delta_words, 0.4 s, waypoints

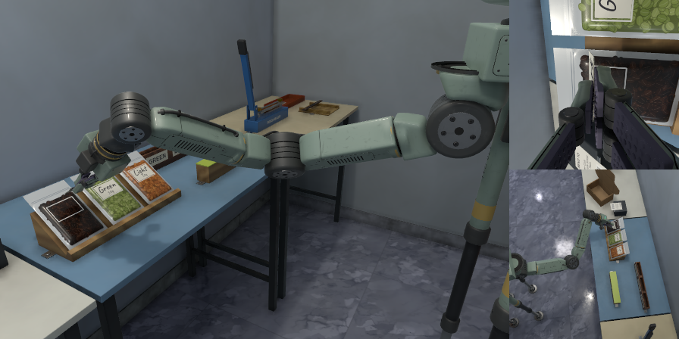R -372 344 725, -63 68 37, 59 73 -34, 0. Base. Camera 484, 0 40 92, 100 0 0

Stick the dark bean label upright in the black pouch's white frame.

R left 22 down 11 near 18 B500500500
